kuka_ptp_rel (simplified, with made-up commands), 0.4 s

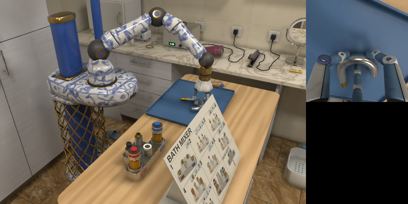R joints -48 60 -40 84 44 53 94, 552 212 25, -1 0 -100, -17 -99 0, 36, tips 0 -29 146, 26 19 147, -14 10 150. Torso joints 589. Base. Camera 977 -1018 810, -44 74 -52, 86 50 -2

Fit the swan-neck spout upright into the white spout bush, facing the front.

PTP_REL {A1 -1.89, A2 0.06, A3 2.04, A4 -1.98, A5 -1.79, A6 -0.59, A7 -10.53}
GRIP(21.4)
SET_torso({t1 1.1})
